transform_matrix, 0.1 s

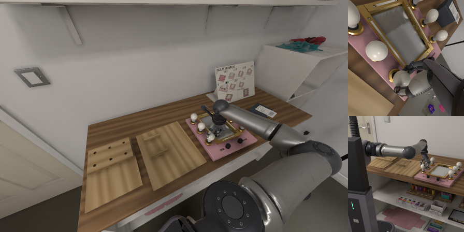R 283 -466 90, 7 47 -88, -26 -84 -47, 39, tips 12 14 104, 20 65 105, 5 65 105, -8 36 47. Base. Head -40 43. Camera 112 -56 607, 56 -47 -68, -64 -76 0
matrix: 0.964 -0.255 0.073 0.283 -0.259 -0.843 0.471 -0.466 -0.059 -0.473 -0.879 0.090; gripper: 0.039; thumb: 0.012 0.014 0.104; index: 0.020 0.065 0.105; middle: 0.005 0.065 0.105; ring: -0.008 0.036 0.047
base: 0.000 0.000 0.000
head: -0.700 0.749

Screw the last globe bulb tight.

matrix: 0.618 -0.710 0.339 0.282 -0.784 -0.521 0.338 -0.465 -0.063 -0.475 -0.878 0.090; gripper: 0.024; thumb: 0.014 0.030 0.101; index: 0.019 0.058 0.104; middle: 0.005 0.056 0.103
